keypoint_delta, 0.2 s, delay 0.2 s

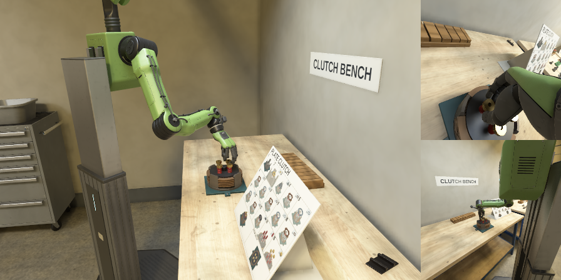R 58 532 1293, -3 100 5, 63 5 -78, 29, tips 14 25 125, 23 68 126, 7 70 125, -10 40 63. Base. Camera 646, -2 32 95, 100 5 0

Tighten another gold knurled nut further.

R498481501505501492500498499t500500500i500499500m499499500r500500503 B500500500
